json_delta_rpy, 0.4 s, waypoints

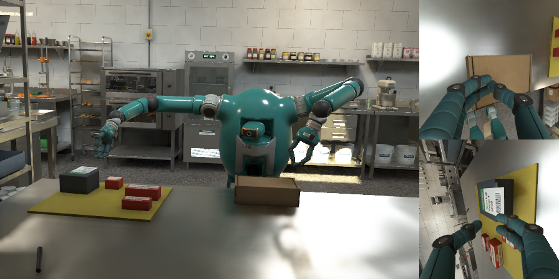R 503 -683 144, 83 -9 -55, -54 7 -84, 24, tips 0 -21 146, 12 20 147, -12 20 147. L 581 145 163, 18 -40 -90, -8 -92 39, 0, tips 0 4 145, 12 -4 146, -12 -5 146. Base. Camera 2159 -51 530, -98 -9 -18, -10 99 3

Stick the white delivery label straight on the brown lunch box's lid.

{"right": {"position": {"x": 1.0, "y": 0.2, "z": 0.0}, "rotation": {"roll": 0.1, "pitch": -0.1, "yaw": 0.5}, "thumb": {"thumb_x": 0.0, "thumb_y": -0.3, "thumb_z": 0.1}, "index": {"index_x": 0.0, "index_y": -0.2, "index_z": -0.3}, "middle": {"middle_x": 0.0, "middle_y": 0.1, "middle_z": 0.2}}, "left": {"position": {"x": 0.7, "y": 0.4, "z": -0.6}, "thumb": {"thumb_x": 0.0, "thumb_y": -1.9, "thumb_z": -1.1}, "index": {"index_x": 0.0, "index_y": 2.5, "index_z": -0.8}, "middle": {"middle_x": 0.0, "middle_y": 1.5, "middle_z": 0.1}}, "base": {"forward": -17.2, "left": -38.8, "turn_left": 0.5}}
